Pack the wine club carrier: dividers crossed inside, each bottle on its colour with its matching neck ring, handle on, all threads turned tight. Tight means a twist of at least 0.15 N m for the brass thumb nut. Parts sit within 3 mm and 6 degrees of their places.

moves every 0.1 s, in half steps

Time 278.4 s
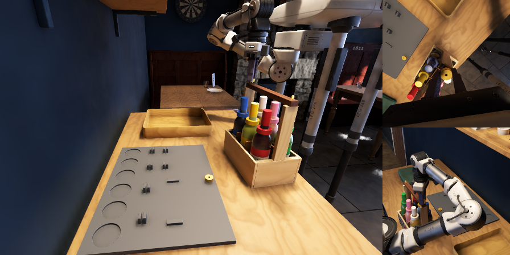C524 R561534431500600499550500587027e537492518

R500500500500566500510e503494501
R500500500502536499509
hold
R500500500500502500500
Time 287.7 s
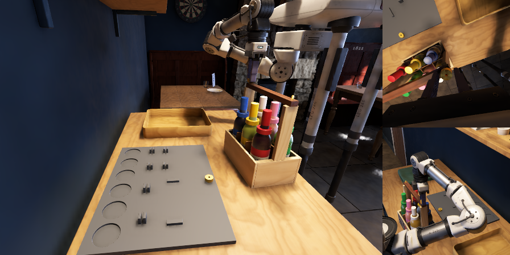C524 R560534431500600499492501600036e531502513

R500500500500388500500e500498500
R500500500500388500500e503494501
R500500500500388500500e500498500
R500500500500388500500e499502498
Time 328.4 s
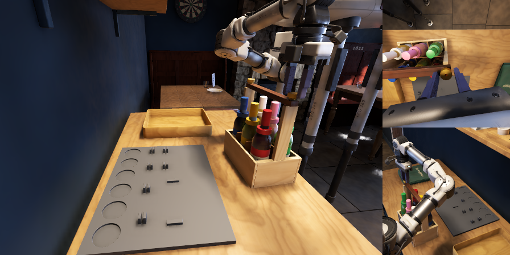C524 R573534373500600500536500407037e538503453

R500500500500388500500e500496500
R500502500500388500500e500500500
R500500500500388500500e499506496
R500500500500392500500
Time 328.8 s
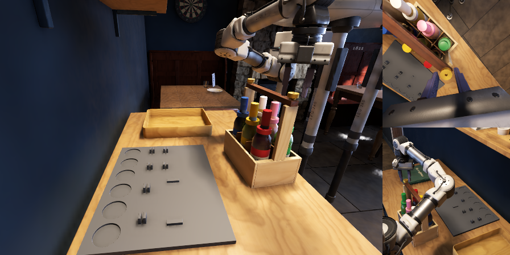C524 R573534373501600500596499471037e538503453

R500500500500410500500e499518490
R500500500500434500500
R500498500500464500500
hold
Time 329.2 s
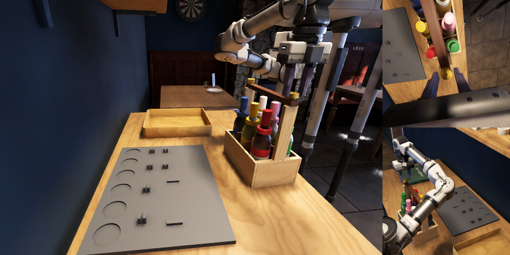C524 R573534373500600500598500521037e538507451

hold
R500502500500500500463
hold
R500500500
hold
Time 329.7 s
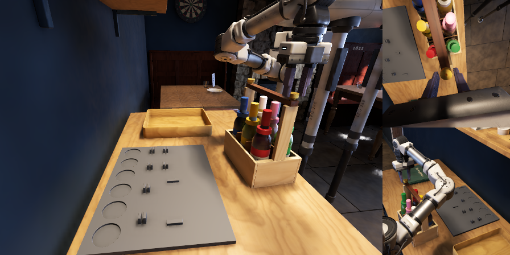C524 R573534373500600500598500521028e538507451

hold
hold
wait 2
R500500500500524500500
R500500500500550500500e500486506
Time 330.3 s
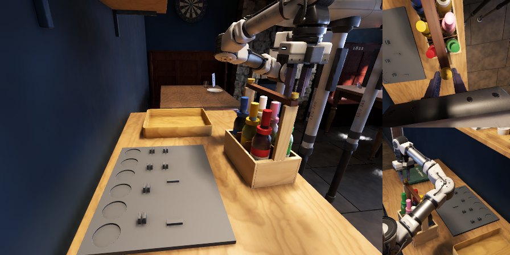C524 R573534373500600500599500516027e538507451

R500500500500578500500
R500500500500598500500e504474511
R500500500500610500500
R500500500500612500500e506470511
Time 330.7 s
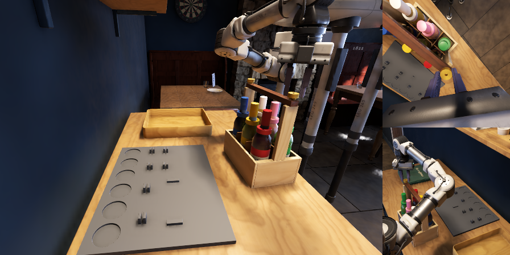C524 R573534373501600500588499452027e538502453

R500500500500612500500
R500500500501612502500e508466512
R500500500501612502500
R500500500501612502500
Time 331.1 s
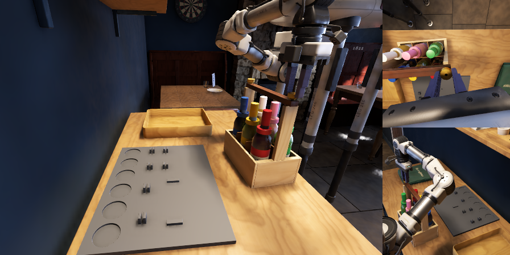C524 R573534373501600500535500406027e540496456

R500500500500614500500e503490503
R500500500500614500500
R500500500500612500500e499502498
R500500500500612500500
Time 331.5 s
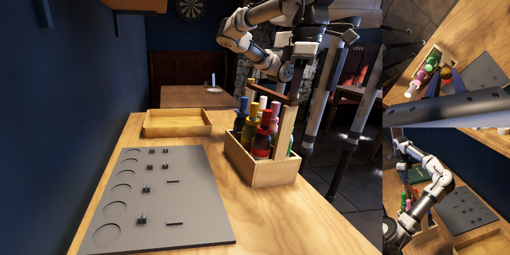C524 R573534373501600500447500415027e540494456

R499500498500612500500e501500497
R499500498500612500500
R499500498500612500500e499504496
R499500498500614500500e499506496
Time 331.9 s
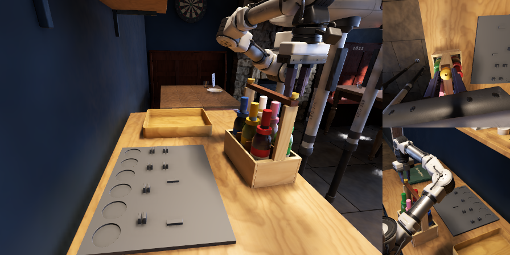C524 R573534374501600500402501480027e540494457

R499500498500614500500
R499500498501612502500e499500498
R499500498501612502500
R499500498500612500500e499504498
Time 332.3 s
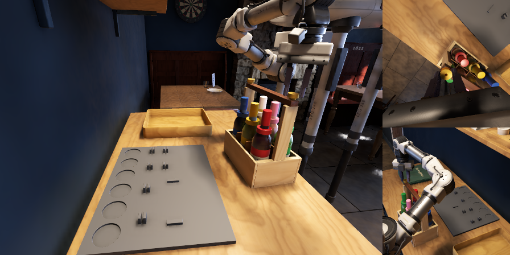C524 R573534374501600501418500557027e541494456

R499500498500614500500
R499500498501614502500e497506497
R497500499501612502500
R497500499501612502500e499502498
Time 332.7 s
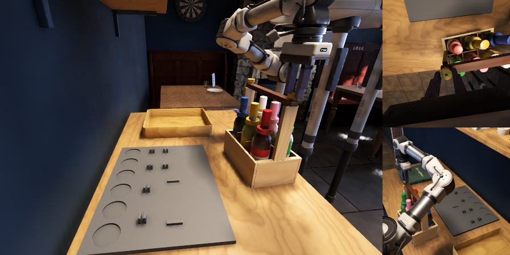C524 R573534373501600500485500599027e540494456

R497500499501614502500e500500500
R497500499501610502500
R498500501500590500500
R498500501500566500510
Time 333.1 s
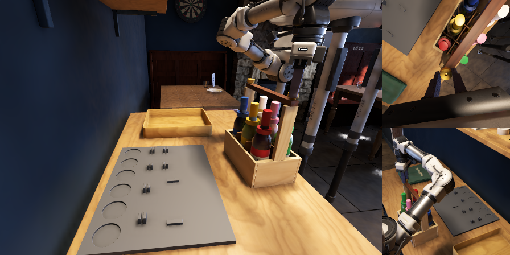C524 R573534373501600500557499582027e541493457

R498500501501536502509
hold
R498500501500502500500
R500500500
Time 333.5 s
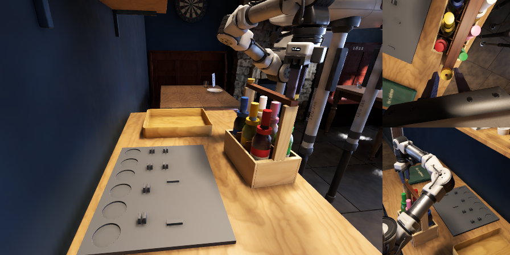C524 R573534373501600500569499572036e541491457

hold
hold
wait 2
R500500500500476500500e500500500
R500500500500450500500
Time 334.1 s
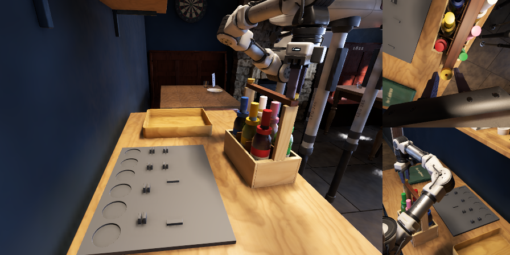C524 R573534373501600500565499576036e541491457

R500500500500422500500
R500500500500402500500e490530489
R500500500500390500500
R500500500500388500500e492530488
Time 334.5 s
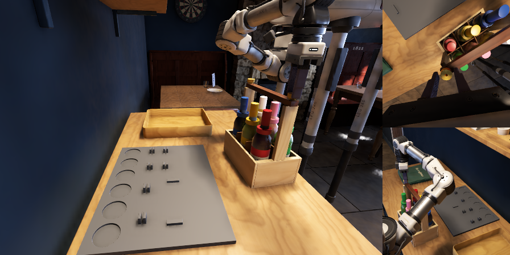C524 R573534373500600500505500600036e539497455

R502500499500388500500
R500500500500388500500e494526489
R500500500500388500500
R500500500500388500500e499502498
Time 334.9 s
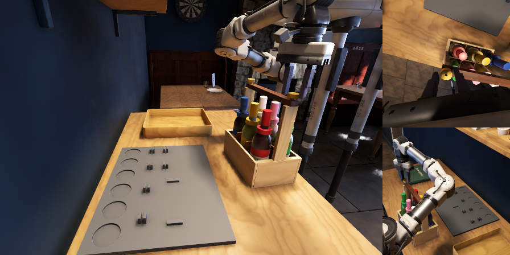C524 R573534373500600500439500579036e538503453

R500502500502388499500e501498502
R500500500500388500500e499506496
R500500500499386498500e500500500
R500500500500386500500e501496502
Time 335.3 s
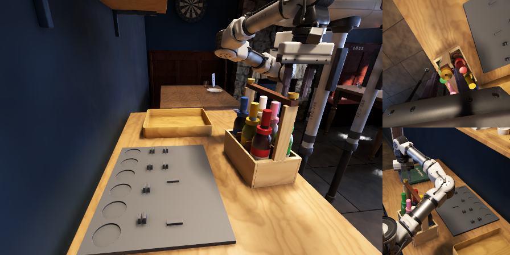C524 R573534373501600500400501499036e538503453

R500500500500388500500e501500497
R502500499500388500500e502496499
R499500498500388500500e499500498
R500500500500388500500e500498500
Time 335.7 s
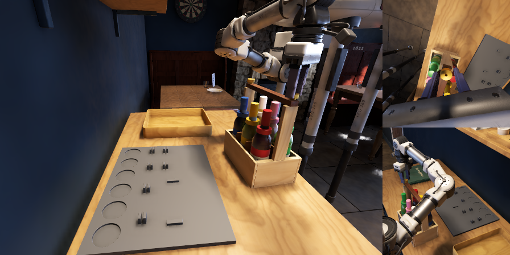C524 R573534373500600500425500434036e538503453

R500500500500388500500e501496502
R500500500500388500500e499504498
R500500500500388500500e501496502
R500500500500386500500e500498500
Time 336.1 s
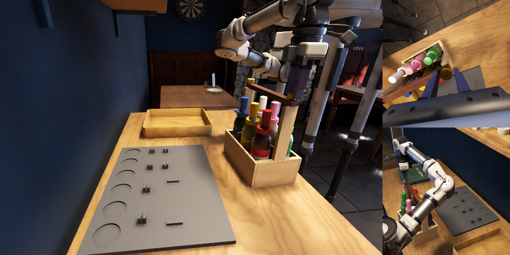C524 R573534373501600500506500400036e538503453

R498498501500386500500e499508496
R500500500499388498500e500500500
R500502500499388498500e500498500
R500500500500388500500e499502498
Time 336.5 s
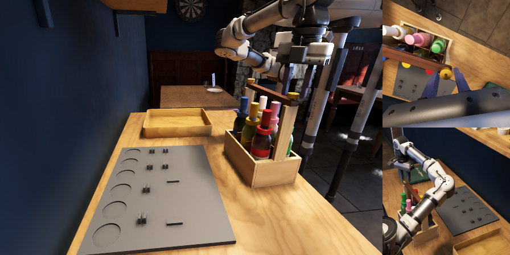C524 R573534373501600500570499428036e538503453

R500500500500388500500e502496499
R500500500500392500500e500500500
R500500500500410500500
R500500500500434500500
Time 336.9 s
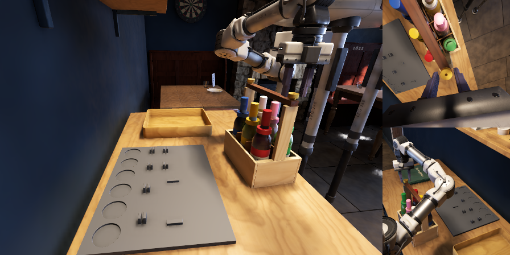C524 R573534373500600500600500505036e538504452

R500500500500464500500e499506498
hold
hold
R500500500500500500464
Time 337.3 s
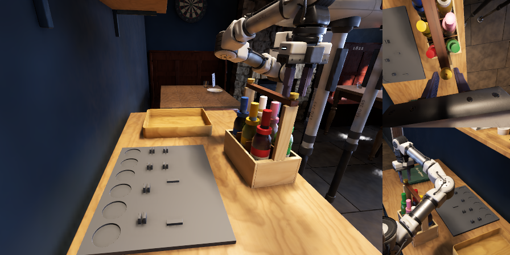C524 R573534373500600500598500521036e538505452

hold
hold
hold
hold
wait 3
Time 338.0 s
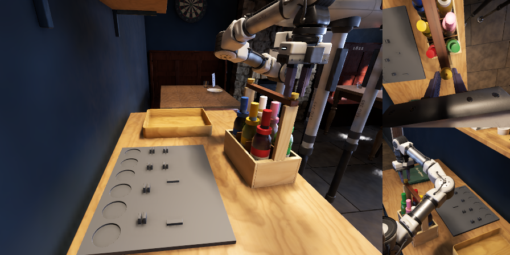C524 R573534373500600500598500521027e538505452

hold
hold
R500500500500524500500
R500500500500550500500
R500500500500578500500e503480508
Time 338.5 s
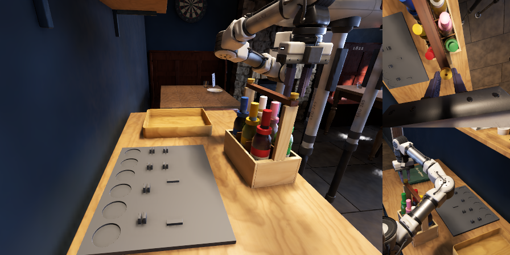C524 R573534373500600500600500504027e538504452

R500500500500598500500e505470513
R500500500500610500500
R500500500500612500500e507470513
R500500500500612500500
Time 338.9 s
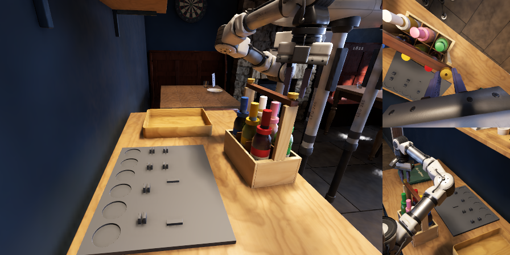C524 R573534373501600500582500443027e539498455

R500500500500612500500e511464513
R500500500501612502500e506482506
R500500500501612502500
R500500500500612500500e502496499
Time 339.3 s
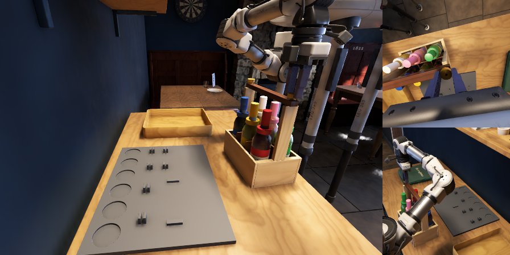C524 R573534373500600500506500400027e540494456

R500500500500614500500e499502498
R500500500500614500500
R500500500500612500500e499502498
R500500500500612500500
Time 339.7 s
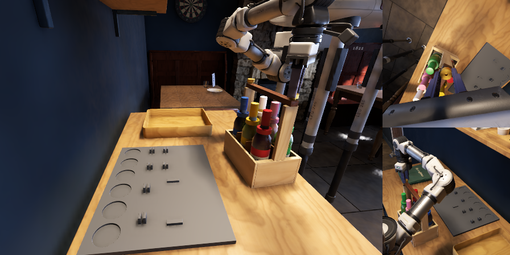C524 R573534373501600500431500428027e540494457

R499500498500612500500e498508494
R499500498500612500500
R499500498500612500500e501500497
R499500498500614500500e500500500
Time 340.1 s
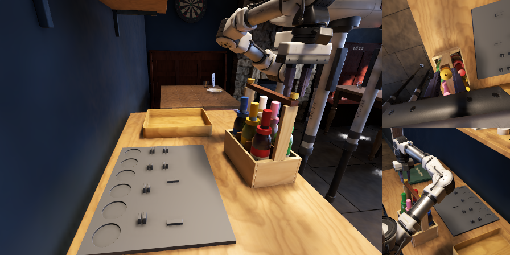C524 R573534374501600500400501500027e540494456

R499500498500614500500
R499500498501612502500e499500498
R499500498501612502500
R499500498500612500500e499504498
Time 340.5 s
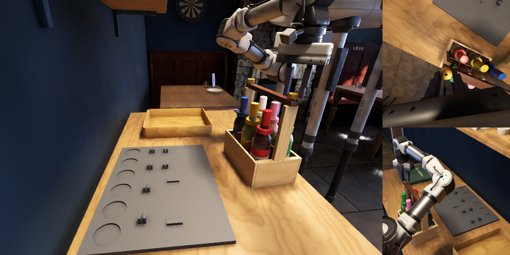C524 R573534373501600500431500572027e541494456

R499500498500614500500
R499500498501614502500e497506499
R497500499501612502500
R497500499501612502500e500502500
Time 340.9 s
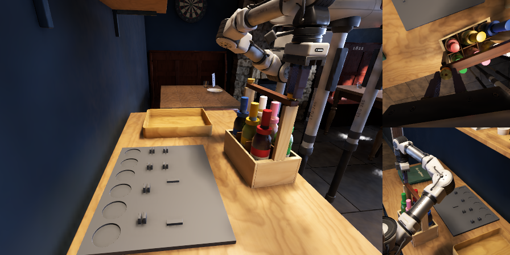C524 R573534373501600500496500600027e540494456

R497500499500610500500e500500500
R498500501500590500500
R498500501501566502510
R498500501501536502509
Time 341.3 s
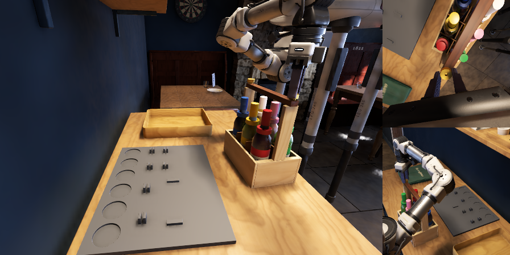C524 R573534373501600500565499576027e541493457

R498500501500514500500
hold
hold
R502500499
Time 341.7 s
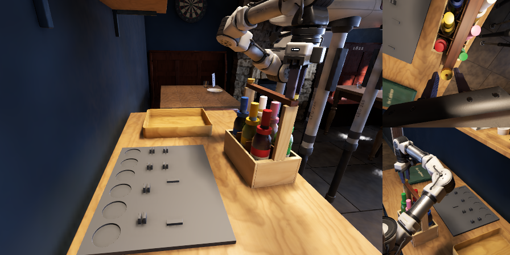C524 R573534373501600500569499572036e541492457

hold
hold
hold
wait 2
R500500500500478500500
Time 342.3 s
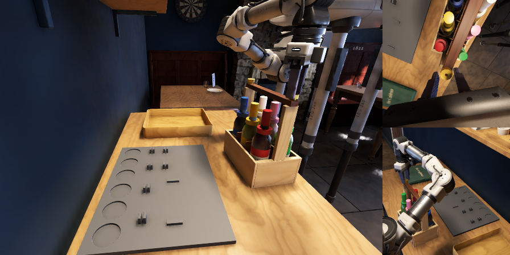C524 R573534373501600500568499573036e541492457

R500500500500454500500
R500500500500426500500
R500500500500406500500e492524490
R500500500500394500500
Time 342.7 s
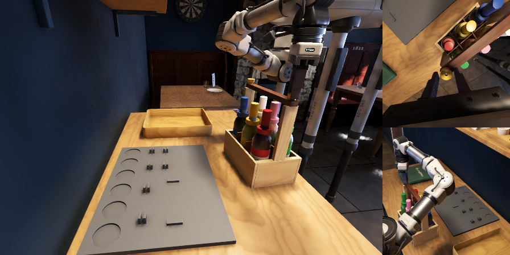C524 R573534373501600500518500598036e539497455

R500500500500392500500e494526489
R500502500500392500500
R500500500500394500500
R500500500499394498500e497516492
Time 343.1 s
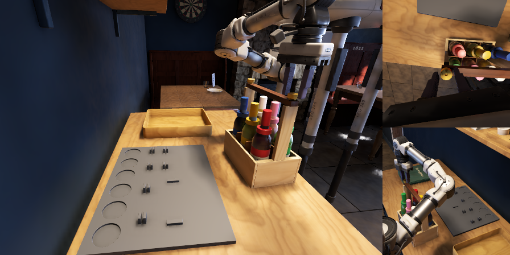C524 R573534373500600500444500583036e538503453

R500500500500394500500e501494502
R500500500500392500500e500496500
R500500500500392500500e502494499
R500500500500392500500e502494499
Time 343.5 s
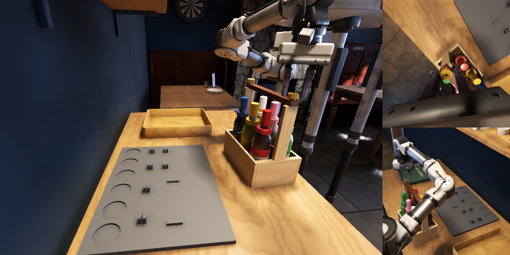C524 R573535373501600500402501520036e538503453

R500500500500394500500
R500500500500394500500e499502498
R500500500500392500500e503492501
R500500500500392500500
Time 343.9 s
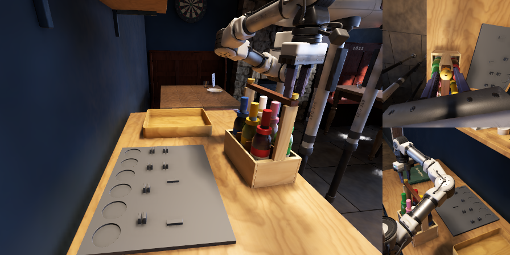C524 R573534373500600500416500445036e538503453

R500500500500392500500e499502498
R499500498500394500500e501492502
R500500500500394500500e500500500
R501500502500392500500e501496502
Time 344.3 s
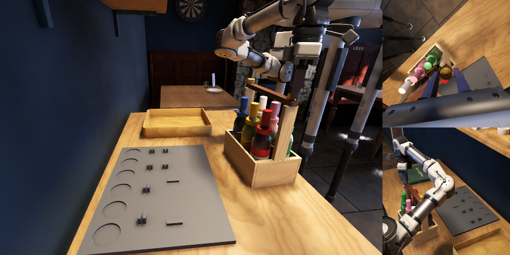C524 R573534373500600500478500402036e538503453

R500500500500392500500e501496502
R500500500500394500500e499506496
R500500500502394499500e500498500
R500500500500392500500e501496502
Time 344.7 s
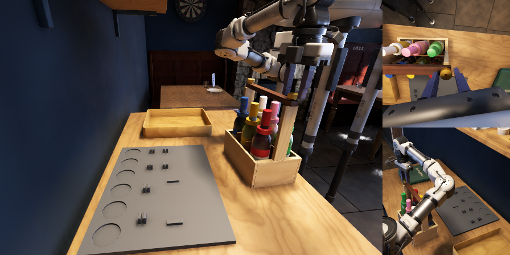C524 R573535373500600500544500410036e538503453

R500500500499392498500e499508496
R500500500499392498500e500500500
R499500498500396500500e501494502
R500500500500414500500
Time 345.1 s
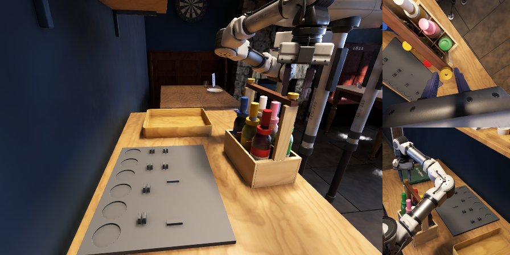C524 R573534373500600500597500474036e538503453

R500500500500438500500
R500500500500466500500
hold
hold
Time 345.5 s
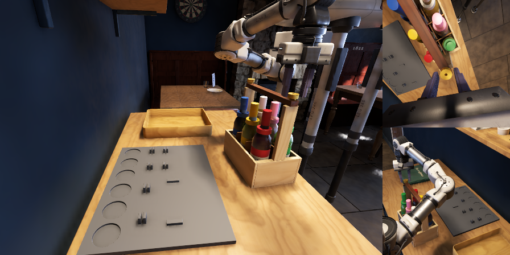C524 R573534373500600500600500495036e538505452

R500500500500502500464
hold
R500500500500500500500
hold
R500500500
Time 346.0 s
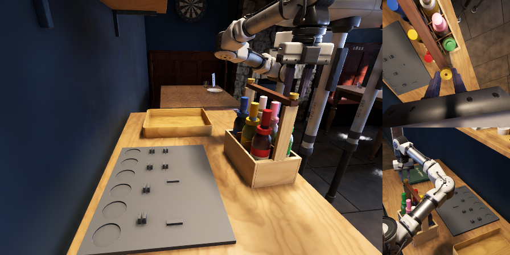C524 R573534373500600500600500495027e538505452

hold
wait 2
R500500500500522500500e502488506
R500500500500546500500
R500500500500572500500
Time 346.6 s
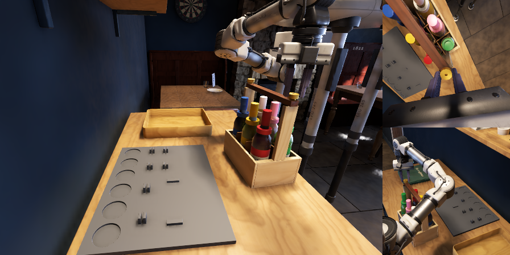C524 R573534373500600500598500479027e538503453

R500500500500592500500e503476509
R500500500500604500500
R500500500500606500500e507468513
R500500500501604502500
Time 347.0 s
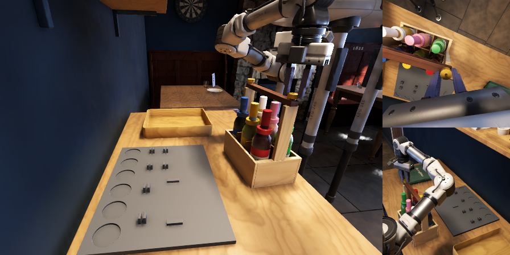C524 R573534373501600500561500421027e539498455

R500500500501604502500e510468511
R500500500500606500500
R500500500500606500500e503494501
R500500500500606500500
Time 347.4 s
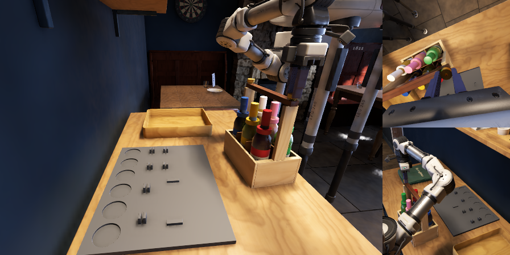C524 R573534373501600500490500401027e540494456

R500500500500604500500e499504496
R500500500501604502500
R500500500501606502500e501502496
R499500498500606500500
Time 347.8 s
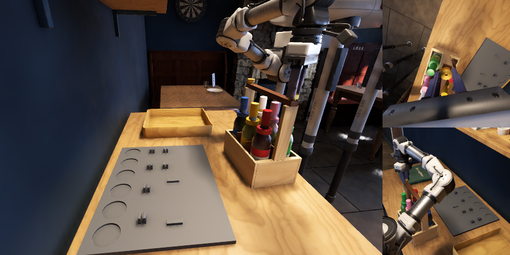C524 R573534374500600500424500435027e540494456

R499500498500606500500e500498500
R499500498500606500500e499506496
R499500498500606500500
R499500498500604500500e499504498
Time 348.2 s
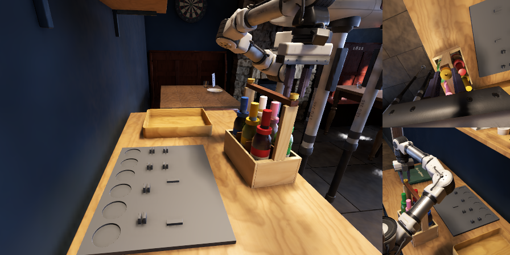C524 R573535374501600501400501505027e540494456

R499500498500604500500
R499500498501606502500e503492501
R499500498501602502500e499502498
R499500498501576502500
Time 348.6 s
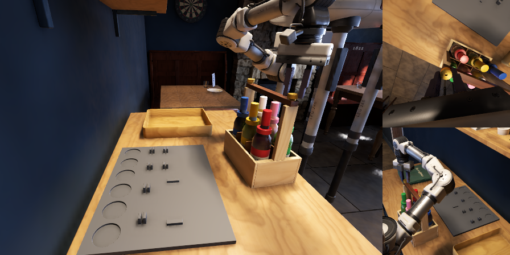C524 R573535373501600501430500572027e540494456

R499500498500550500500
R499500498498536501500
R497500499499534503500
R499500498500532500500e499504498
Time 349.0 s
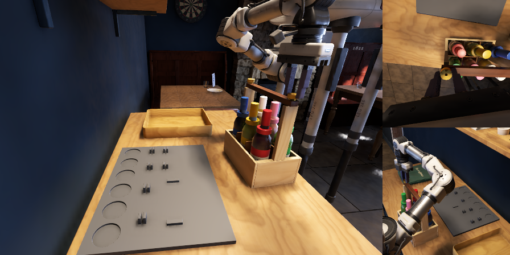C524 R573535373501600500456500590027e541493457

R499500498500532500500e494516494
R499500498500532500500
R499500498500532500500
R497500499500534500500
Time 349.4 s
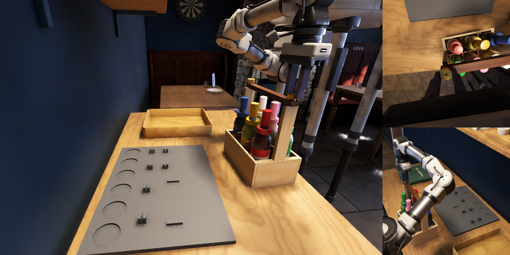C524 R573535373501600500478500598027e540495456

R497500499501532502500
R497500499501524502500
R500500500500518500500
R500500500500496500500
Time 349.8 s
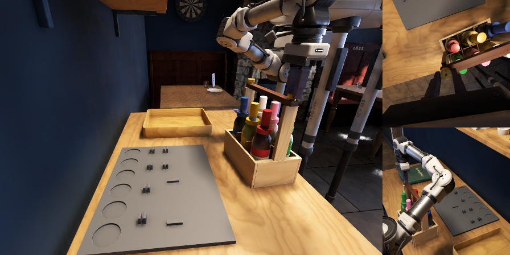C524 R573535373501600501495499600027e541493456

hold
hold
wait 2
R500500500500498500516
R500498500
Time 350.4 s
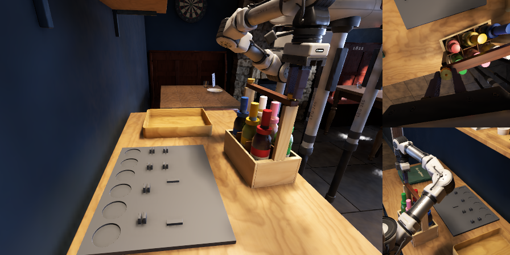C524 R573535373500600501491499600027e541494456

R500496500
hold
R500498500
hold
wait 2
